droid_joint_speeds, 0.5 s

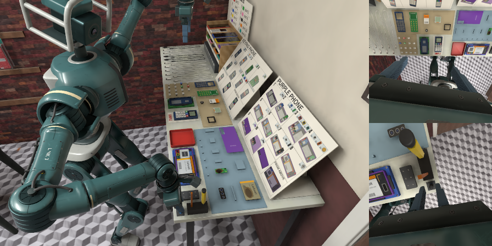R joints 101 77 -113 119 -101 66 -147, 414 -339 51, 22 5 -97, 19 -98 0, 26. L joints 155 46 -123 93 -47 106 -139, 381 263 401, 0 0 -100, 0 -100 0, 110. Torso joints 388. Base. Camera 488 -760 776, -9 75 -65, 99 11 -2

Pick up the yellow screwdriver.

[0.34, -0.37, 0.20, -0.43, 0.59, 0.67, 0.50, 0.70, 0.00, 0.00, 0.00, 0.00, 0.00, 0.00, 0.00, 0.00, 0.000, 0.000, 0.000, 0.000]
